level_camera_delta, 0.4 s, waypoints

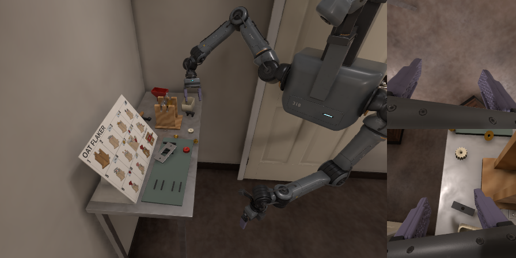R 0 650 1096, 9 79 -60, -99 -2 -17, 72. L 276 967 511, -5 100 1, 86 3 50, 94. Base. Camera 1623, 0 63 78, 100 0 0

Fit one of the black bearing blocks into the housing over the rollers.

R482525499500558499500 L500500500 B500500500
